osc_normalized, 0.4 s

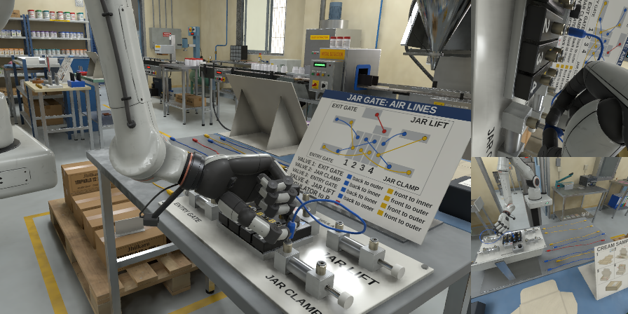R 452 -485 78, 25 -86 -45, 96 28 -2, 0, tips 22 52 154, 26 78 157, 9 64 89, -14 62 79, -32 59 72. Base. Camera -2 -849 390, 63 72 -29, 76 -65 2

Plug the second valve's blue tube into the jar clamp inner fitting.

[0.005, 0.010, 0.017, 0.000, 0.000, 0.000, 1.00, -0.013, -0.027, 0.016, -0.010, 0.019, 0.016, 0.000, 0.000, 0.000, 0.000, 0.000, 0.000, 0.000, 0.000, 0.000, 0.000, 0.000, 0.000]
